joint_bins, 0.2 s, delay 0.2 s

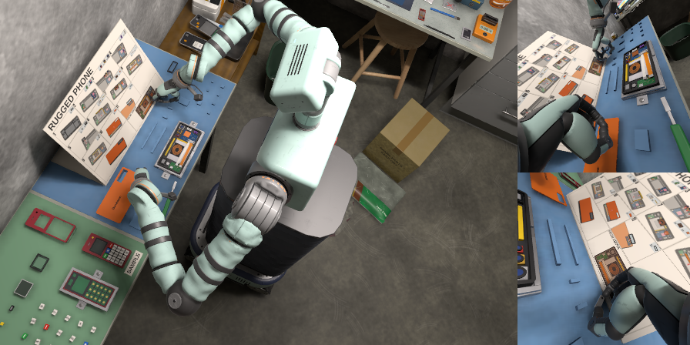R joints 56 51 -80 105 44 -51 68, 458 -116 820, 0 0 -100, 84 54 0, 10, tips 15 23 91, 14 55 92, 6 37 56. L joints 14 55 -30 122 -145 67 158, 374 198 863, 0 0 -100, -64 77 0, 0, tips 13 -36 88, 16 -43 90, 5 -37 53. Torso joints 296. Base. Camera 80 625 2297, -1 -40 -92, -91 -38 17

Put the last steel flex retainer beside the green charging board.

122 115 133 138 124 95 157 0 128 128 128 128 128 128 128 128 128 128 128 128 128 128 128 128 0 127 134 131 127 122 132 128 127 127 128 128 128 128
